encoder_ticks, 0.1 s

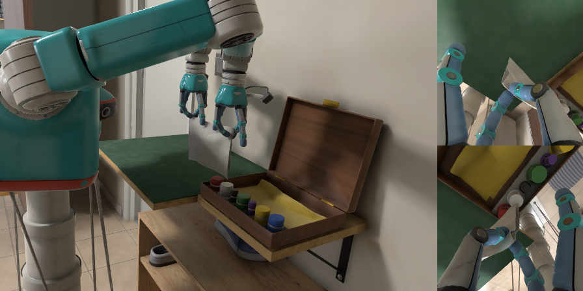R joints 110 37 -93 93 -66 76 62, 437 -61 186, -1 -1 -100, -98 -18 1, 0, tips 0 -10 123, 76 0 122, 0 2 118, -75 0 122. L joints 102 55 -86 115 -72 80 89, 387 149 185, -2 1 -100, 98 21 -2, 0, tips 0 8 122, 75 0 122, 0 -3 119, -76 0 122. Torso joints 480. Base. Camera 145 -928 427, 28 92 -29, 96 -27 8
3298,2472,986,3110,1292,2918,2758,0,0,-10,123,76,0,122,0,2,118,-75,0,122,3212,2677,1072,3352,1225,2960,3065,0,0,8,122,75,0,122,0,-3,119,-76,0,122,480,0,0,2048

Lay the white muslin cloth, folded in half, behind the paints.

3277,2531,980,3103,1282,2935,2686,0,0,2,116,75,0,122,0,-7,112,-75,0,122,3224,2582,1076,3259,1227,2968,3078,0,0,-3,115,75,0,121,0,7,112,-76,0,122,480,0,0,2048
